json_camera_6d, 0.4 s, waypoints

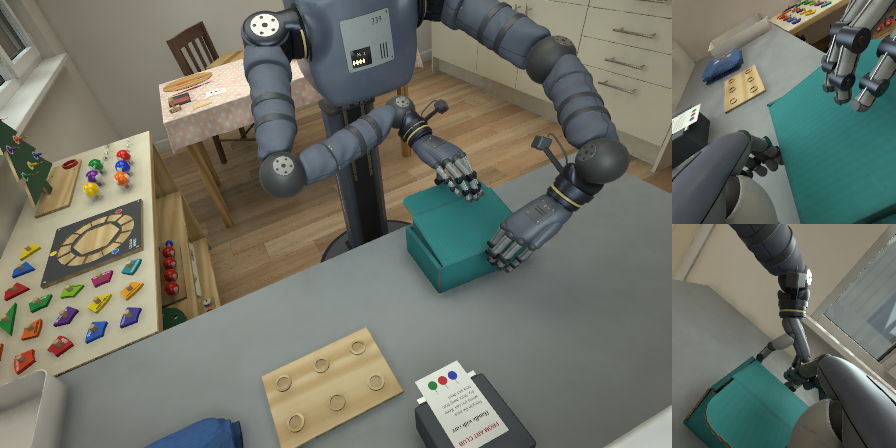R 269 -74 826, 37 88 30, 39 15 -91, 96, tips 16 -19 120, 21 104 125, 4 107 125, -12 107 122, -27 101 104. L 349 47 752, 10 61 78, 91 -38 18, 72, tips 12 -3 124, 19 -90 125, 4 -90 125, -13 -91 122, -27 -89 109. Base. Camera 1410, -17 -74 -65
{"right": {"position": [0.269, -0.074, 0.826], "rotation": [0.845, -0.451, 0.287, 0.390, 0.152, -0.908], "gripper": 0.096, "thumb": [0.016, -0.019, 0.120], "index": [0.021, 0.104, 0.125], "middle": [0.004, 0.107, 0.125], "ring": [-0.012, 0.107, 0.122], "little": [-0.027, 0.101, 0.104]}, "left": {"position": [0.349, 0.047, 0.752], "rotation": [-0.411, -0.693, 0.593, 0.906, -0.383, 0.181], "gripper": 0.072, "thumb": [0.012, -0.003, 0.124], "index": [0.019, -0.090, 0.125], "middle": [0.004, -0.090, 0.125], "ring": [-0.013, -0.091, 0.122], "little": [-0.027, -0.089, 0.109]}, "base": [0.000, 0.000, 0.000]}

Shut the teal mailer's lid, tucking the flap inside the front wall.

{"right": {"position": [0.270, -0.072, 0.817], "rotation": [0.846, -0.448, 0.288, 0.358, 0.076, -0.931], "gripper": 0.096, "thumb": [0.015, -0.006, 0.124], "index": [0.021, 0.105, 0.125], "middle": [0.004, 0.107, 0.125], "ring": [-0.012, 0.107, 0.122], "little": [-0.028, 0.104, 0.102]}, "left": {"position": [0.347, 0.047, 0.754], "rotation": [-0.406, -0.698, 0.589, 0.908, -0.379, 0.177], "gripper": 0.072, "thumb": [0.018, -0.003, 0.125], "index": [0.021, -0.090, 0.125], "middle": [0.004, -0.090, 0.125], "ring": [-0.013, -0.091, 0.122], "little": [-0.027, -0.092, 0.108]}, "base": [0.000, 0.000, 0.000]}
